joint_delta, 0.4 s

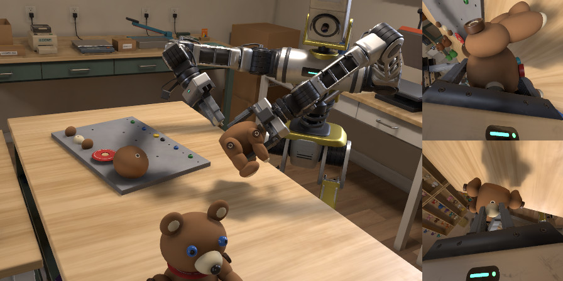R joints 100 61 -90 82 -49 71 63, 524 -243 202, 21 70 -69, -63 -45 -64, 28. L joints 126 -10 -142 75 -155 -20 -26, 530 -168 156, 27 -70 -66, 56 68 -48, 98. Torso joints 357. Base. Camera 1607 17 625, -89 -22 -40, -28 96 8

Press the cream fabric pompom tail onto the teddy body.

R483485496500494475500473 L501502501502500501499490 B500500500
